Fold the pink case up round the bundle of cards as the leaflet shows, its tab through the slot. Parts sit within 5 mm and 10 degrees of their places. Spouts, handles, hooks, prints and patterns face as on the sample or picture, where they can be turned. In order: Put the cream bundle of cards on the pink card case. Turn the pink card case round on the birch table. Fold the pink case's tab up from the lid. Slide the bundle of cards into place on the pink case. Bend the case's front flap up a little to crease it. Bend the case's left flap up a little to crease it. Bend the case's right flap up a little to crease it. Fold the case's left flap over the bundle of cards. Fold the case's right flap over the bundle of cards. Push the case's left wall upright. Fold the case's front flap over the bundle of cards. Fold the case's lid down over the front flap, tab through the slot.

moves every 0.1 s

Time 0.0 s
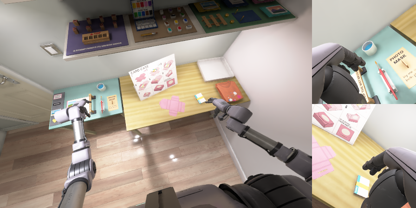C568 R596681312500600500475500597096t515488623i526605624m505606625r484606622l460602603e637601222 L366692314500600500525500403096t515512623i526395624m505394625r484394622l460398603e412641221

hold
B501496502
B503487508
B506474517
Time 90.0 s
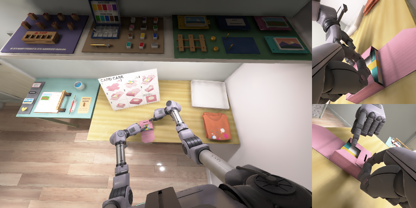C568 R502725309474596495405474481000t533578594i526610622m505540564r489538558l473536555e550645251 L466722285513594531410524463000t533422595i526390621m505460564r489462558l473464555e461651195

hold
hold
L501500500
R502504499 L501501492501499499500
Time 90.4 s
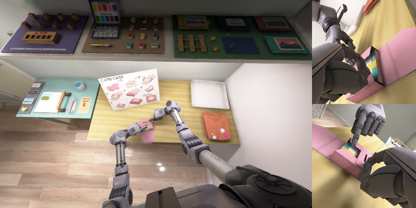C568 R502725309474596495405474481000t533578594i526610621m505540564r489538558l473536555e550645251 L466722285513594531410524464000t533422595i526390621m505460564r489462558l473464555e461651195

R500502498 L501503471503498496500
R499501497 L500505453505498495500
R500501499 L499506447506498494500
R502503502i499491502 L499508448506497493500
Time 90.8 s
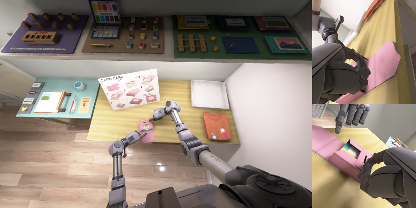C568 R502725309475597495405474481000t533578594i526607622m505540564r489538558l473536555e549645251 L466724269518591537413532463000t533422595i526390621m505460564r489462558l473464555e458649178

R503506502i499492502 L499510448505497493500
R504507502i499493502 L500514455505498494500
L500522469506498494500
R503505501 L499524482505498494500
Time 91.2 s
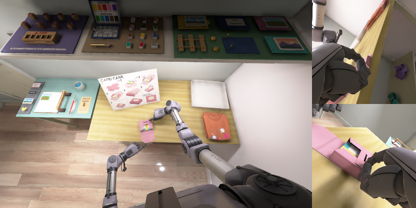C568 R502725309474597494405474481000t533578594i526610621m505540564r489538558l473536555e549645252 L466730251524586546418543462000t533422595i526390621m505460564r489462558l473464555e450645165

Ri499491503 L499513494
L500504499501500499500
L501500500
hold
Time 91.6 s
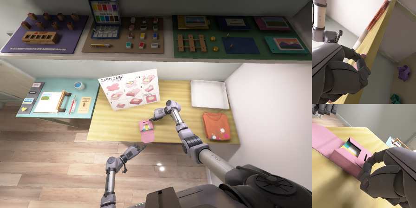C568 R502726309474597495405474481000t533578594i526610621m505540564r489538558l473536555e549645252 L466733249526584548420546463000t533422595i526390621m505460564r489462558l473464555e448646166

L501503500
L501510503
L501513507
L500508510
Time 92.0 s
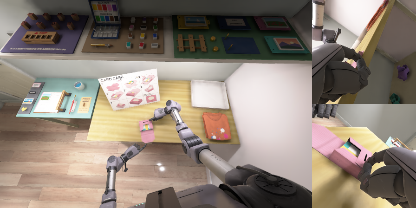C568 R502726309474597495405474481000t533578594i526610621m505540564r489538558l473536555e550645252 L466737251526584548420547463000t533422595i526390621m505460564r489462558l473464555e448647170

L499497511
L498481511
Ri499490504 L498469513
L497465517
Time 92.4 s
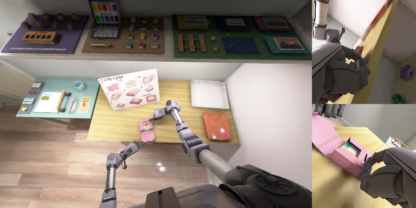C568 R502726309474597495405474481000t533578594i527611621m505540564r489538558l473536555e550645252 L465730256526584548419546463000t533422595i526390621m505460564r489462558l473464555e449647169

L496466522
Ri499490503 L494470528
Ri499489503 L494476533498500500500
L494482537494501502500
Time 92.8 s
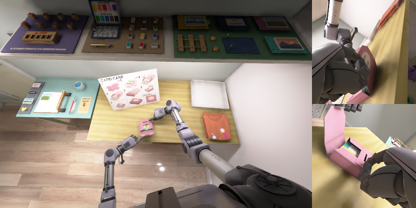C568 R502725309474596495405474481000t533578594i526610621m505540564r489538558l473536555e550645252 L463717267526584547419546463000t533422595i526390621m505460564r489462558l473464555e449647171

L495488539490502503500
Ri499490503 L497495537488500503500
L499500534486499504500
L502505526486499504500
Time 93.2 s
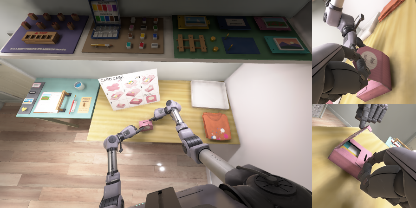C568 R502725309474597495405474481000t533578594i526610621m505540564r489538558l473536555e550645252 L461715282523592531417535457000t533422595i526390621m505460564r489462558l473464555e453651188

L505508521485499504500i500500499
L506511517485499504500
L506511513487499504500
L505510508i500501500
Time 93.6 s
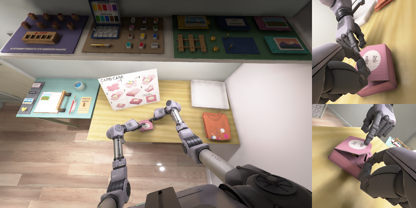C568 R502725310474597495405474481000t533578594i526610621m505540564r489538558l473536555e550645252 L463719290517598512416521450000t533422595i526390621m505460564r489462558l473464555e458651203

L503508503498500501500i500499500
Li500499500
hold
Li500502501
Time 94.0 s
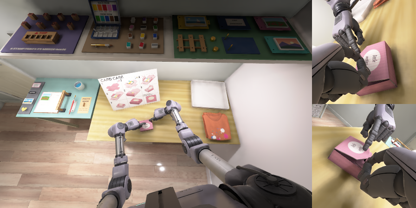C568 R502725310474597495405474481000t533578594i526610621m505540564r489538558l473536555e550645252 L464721291517598510416519450000t533422595i527389621m505460564r489462558l473464555e459650206

hold
L501501500
L501503500i500501501
L500504500
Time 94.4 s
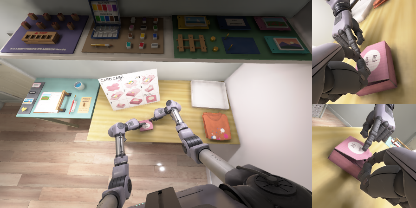C568 R502725310474597495405474481000t533578594i526610621m505540564r489538558l473536555e550645252 L464721291517598510416519450000t533422595i526391621m505460564r489462558l473464555e459650206

L500505500
L501504500
R502505497 Li500499500
R502505496
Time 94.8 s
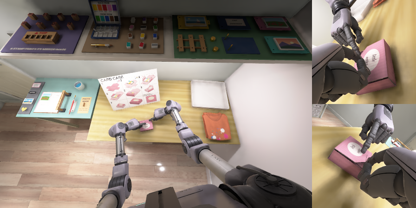C568 R502725309474597495405474481000t533578594i526610621m505540564r489538558l473536555e550645252 L464723291517598510416519449000t533422595i526391622m505460564r489462558l473464555e459650206

Li500499499
Li500498499
Li500499499
Li500500499
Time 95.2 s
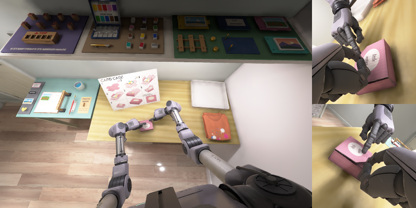C568 R502725309474597495405474481000t533578594i526610621m505540564r489538558l473536555e550645251 L464723291516598510416519449000t533422595i527389621m505460564r489462558l473464555e459650206

Li500501500
hold
L500501498i500502501
hold
